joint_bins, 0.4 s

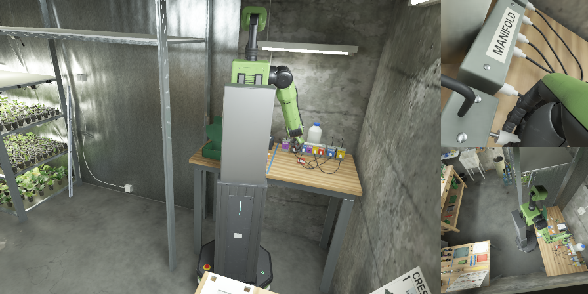R joints 10 21 79 -100 112, 418 -373 926, 9 23 -97, -45 -86 -24, 10, tips 14 32 124, 24 56 125, 6 58 125, -10 43 56. Torso joints 936. Base. Camera -1360 40 1688, 91 6 -40, 8 -100 4

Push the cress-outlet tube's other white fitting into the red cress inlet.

138 128 115 140 113 0 130 139 120 127 123 125 128 122 124 128 128 128 128 128 128 128
